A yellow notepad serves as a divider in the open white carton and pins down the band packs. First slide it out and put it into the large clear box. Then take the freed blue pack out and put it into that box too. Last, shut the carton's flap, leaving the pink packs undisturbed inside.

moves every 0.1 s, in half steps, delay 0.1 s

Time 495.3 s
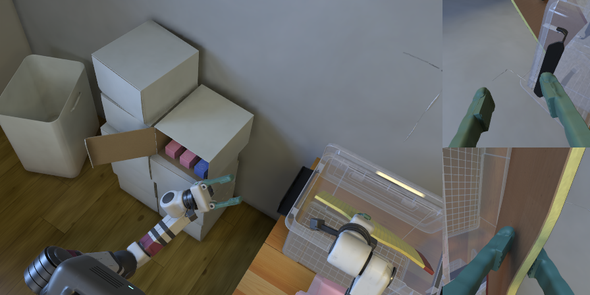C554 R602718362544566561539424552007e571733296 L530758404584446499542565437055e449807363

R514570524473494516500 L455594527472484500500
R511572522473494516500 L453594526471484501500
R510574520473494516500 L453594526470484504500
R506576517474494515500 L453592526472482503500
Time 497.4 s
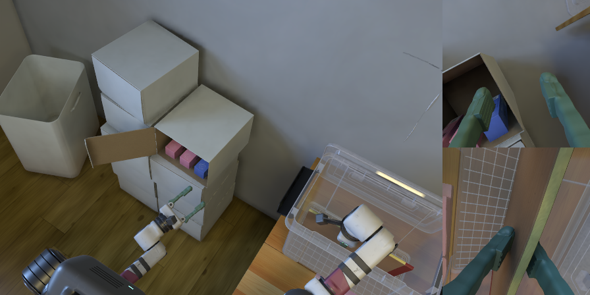C554 R607758372518594529550466580007e562729313 L504813429574478564567523430055e433818342

hold
hold
L498500501
L499502505498498501500
L498508520490496503500
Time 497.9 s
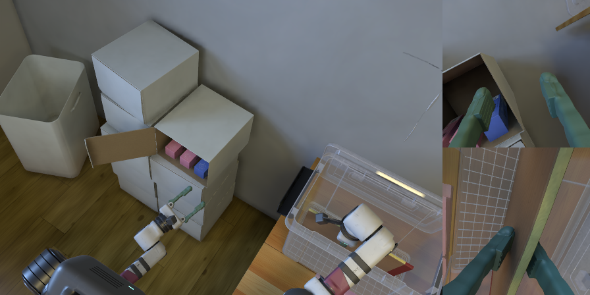C554 R607757372518594529549466580007e562728313 L503813429574478564567523430055e433818342

L497514542484490508500
L495522557477486512500
L492532565469484514500
L492536568464484517500
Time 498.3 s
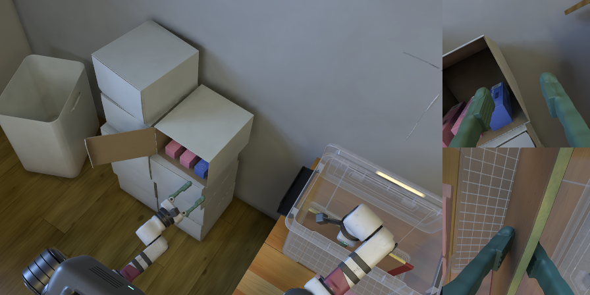C554 R607757372518594529549466580007e562728313 L503816438570490570571519432055e434817346

L490536562460484519500
L489534551457484519500
L489530539462486518500
L490524527468490517500
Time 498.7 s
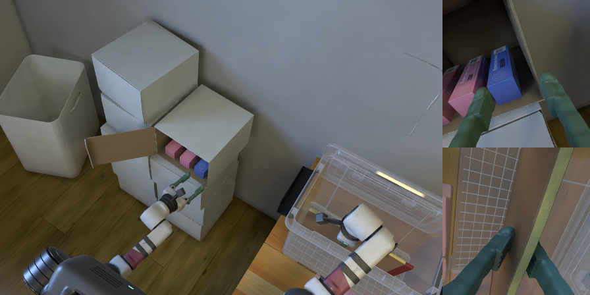C554 R607757372518594529550466580007e562728313 L501824450562517576576510436055e437814357

L492516514474494511500
L495510508484496508500
L498502504493498504500
hold
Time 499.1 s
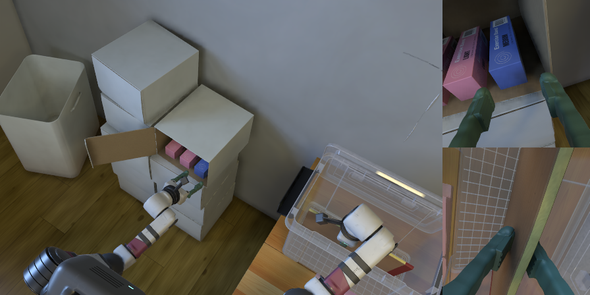C554 R607757372518594529550466580007e562728313 L500829456554541574579504439055e439811363

hold
R499496498502500499533 L500500500498500501500
R500498500 L501502506493500504500
L505504516489498504500
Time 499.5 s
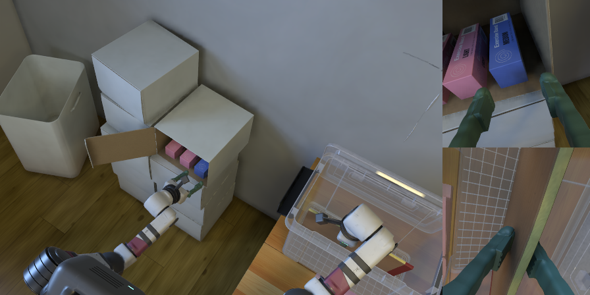C554 R607757372518594529550466580007e562729313 L500829456554542573580504440055e439811363

L509508523484496508500
R497498499 L510510529480496510500
R498486497502500499500 L514512531482496509500
R497472495505500497500 L517510532487498505500
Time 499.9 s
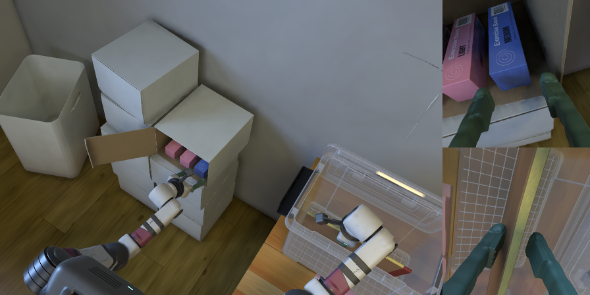C554 R607757372518594530549465580030e562729313 L501831461549553569581501441055e443806371

R495458491509500495500 L518506529
R494452490510500494500 L518506526498500501500
R493450488510500494500 L518506526
R493450488512500493500 L517506525
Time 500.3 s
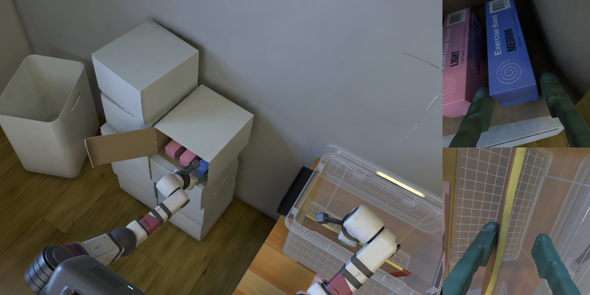C554 R606748370522591535548459577040e564730310 L505833467547559566581500442055e449797379

R494458490510500494500 L518506522
R495472491507500496500 L516504519
R498484497 L506502510
R500496500502500499500
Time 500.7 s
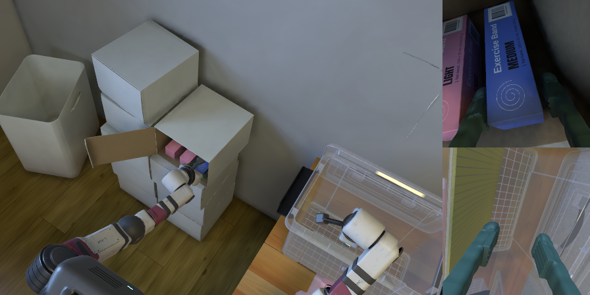C554 R605739368526587542546451574040e566731307 L509834473547559566581500442055e456787384

R498500501
hold
hold
hold
L502502499
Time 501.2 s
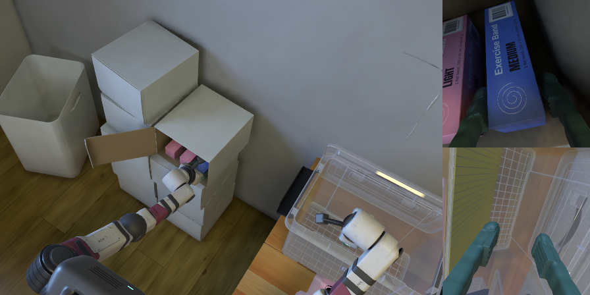C554 R605739368527587542545450574040e566731307 L509834473547559566581500442055e456786384

R502502499
hold
hold
L500500500
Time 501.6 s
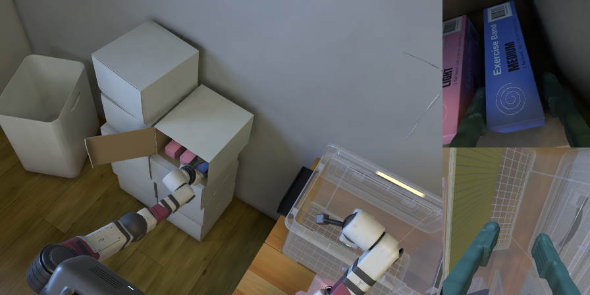C554 R605739368527587542546450574040e566731307 L509834473547559566581500442055e456786384

hold
L500500500500500500486
hold
hold
hold
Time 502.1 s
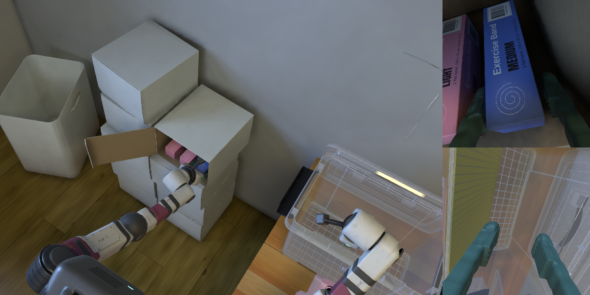C554 R605739368527587542546450574040e566731307 L509834473547559566581500442055e456786384

hold
hold
hold
hold
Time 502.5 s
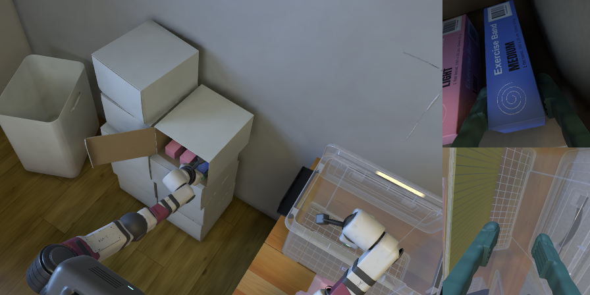C554 R605739368527587542546450574040e566731307 L509834473547559566581500442045e456786384

L500500500500500500494
hold
hold
hold
hold
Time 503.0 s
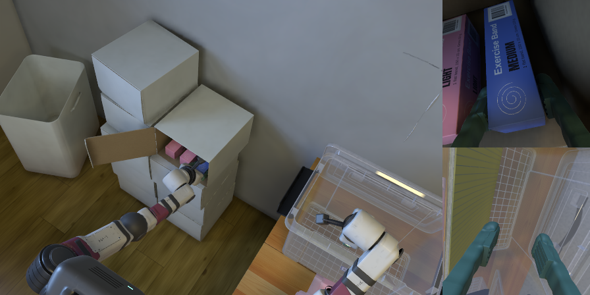C554 R605739368527587542546450574040e566731307 L509834473547559566581500442044e457785385

hold
R499494505505504504540 L490492487
R497488514508508509540 L481482472
R489484521512512512540 L472476461
R480478528515518517540 L464472452
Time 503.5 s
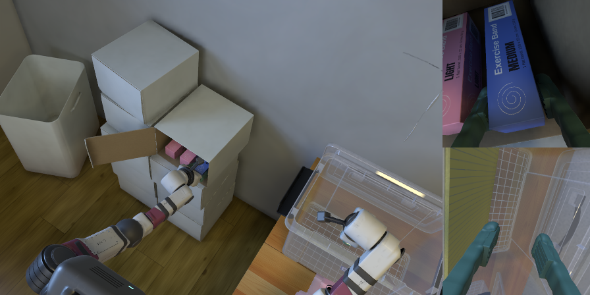C554 R605738369525586544550450571040e565730307 L507833470547559566581500442043e452793381

R470478532516520523540 L457472440
R457478530515520526540 L449472430
R452478524515520526540 L445474424
R449478519514520527537 L443476420
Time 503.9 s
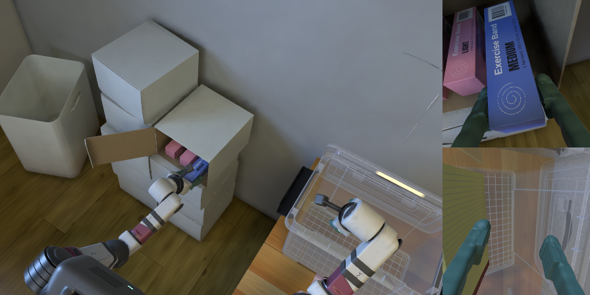C554 R598734376518584551567452557063e563726310 L498827457547559566581500442043e441807369

R445480514510518529500 L442476418
R443482511510518529500 L442478418
R442486509510518529500 L453478421502504496500
R440492508510518532500 L467474426504512491500
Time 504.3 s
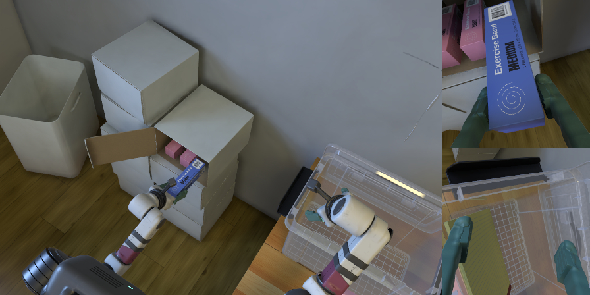C554 R586729380508582556584464541099e562727312 L485822438547559566581500442043e434816353

R438494509510518532500 L488470437505520485500
R438498509510516532500 L508468451508526481500
R436498510508516533500 L522468463510528478500
R435500509505518532500 L529466471510530478500
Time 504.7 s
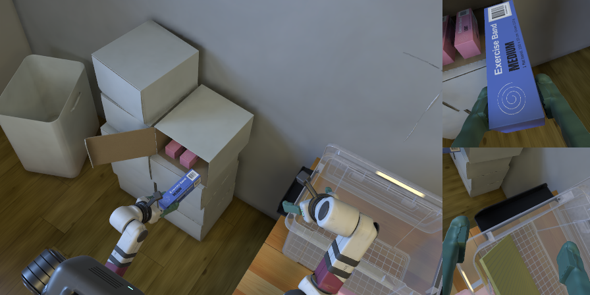C554 R572728382497578562595482527100e562732313 L481815424561551561573495431043e429819342

R433500505505518532500 L534464475511530479500
R433502501505516532500 L537462480513528478500
R434504500505516532500 L538462482512528477500
R434506500503518533500 L537462480510530478500
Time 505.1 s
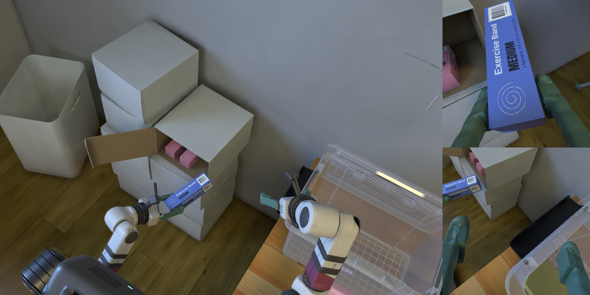C554 R557728383488574567599505513100e562738315 L488808418580535549555491417043e423820343

R435512497502518534500 L537460480510528478500
R439516495501516532500 L537460480510528478500
R449524496501516532500 L536460478510528478500
R453532500502516534500 L533458478510528478500
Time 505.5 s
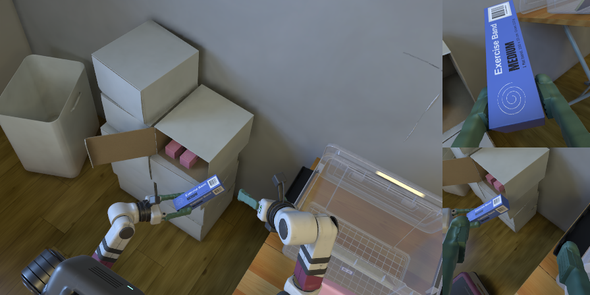C554 R543730382480568571596529499100e561746317 L497799414593517532534491406043e418819349

R461536500502516531500 L533456478511528479500
R466540502501516529500 L533456478511528479500
R476536503501512525500 L533454478510528478500
R486528504500508519500 L531456477510528478500
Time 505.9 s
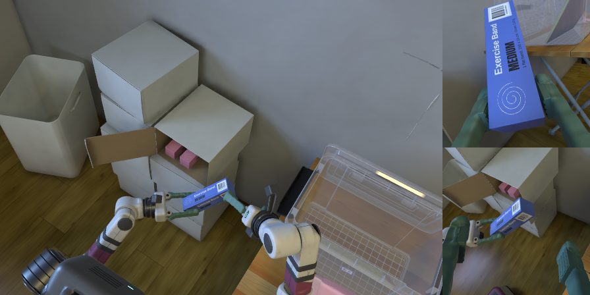C554 R534738382474561575585551488100e560757317 L504790409599499512512495401043e416817357

R492516502500504512500 L529454475510528478500
R496506500500502504500 L529452475510528478500
L526454477510528478500
L524456478509526480500
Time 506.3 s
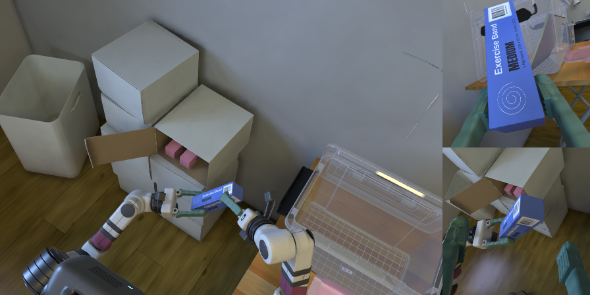C554 R532742383472558576579559485100e559763316 L511779403598482490490502401043e417813367

L517462482507522484500
L512472486504516488500
L507484491505508492500
hold
